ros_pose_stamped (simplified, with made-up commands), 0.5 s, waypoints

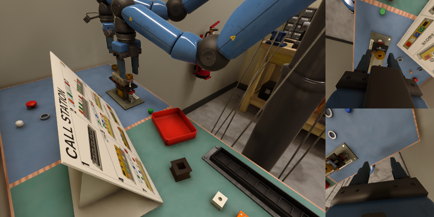R 675 -288 156, 0 1 -100, 38 -93 -1, 60. L 538 -39 145, 0 0 -100, 67 74 0, 50. Base. Camera 404 579 440, -1 -80 -60, -100 -2 5
right_pose: {position: {x: 0.6749, y: -0.2879, z: 0.1564}, orientation: {x: -0.981, y: -0.194, z: 0.001, w: 0.003}}
right_gripper: {position: 0.0595}
left_pose: {position: {x: 0.5379, y: -0.0391, z: 0.1450}, orientation: {x: -0.362, y: -0.932, z: 0.001, w: 0.002}}
left_gripper: {position: 0.0504}
base: {forward: 0.0000, left: 0.0000, turn_left: 0.000}

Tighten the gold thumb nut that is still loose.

right_pose: {position: {x: 0.6768, y: -0.2940, z: 0.1571}, orientation: {x: -0.981, y: -0.193, z: 0.000, w: 0.000}}
left_pose: {position: {x: 0.5379, y: -0.0380, z: 0.1376}, orientation: {x: -0.361, y: -0.933, z: 0.001, w: 0.002}}
left_gripper: {position: 0.0002}
base: {forward: -0.0001, left: 0.0000, turn_left: 0.000}
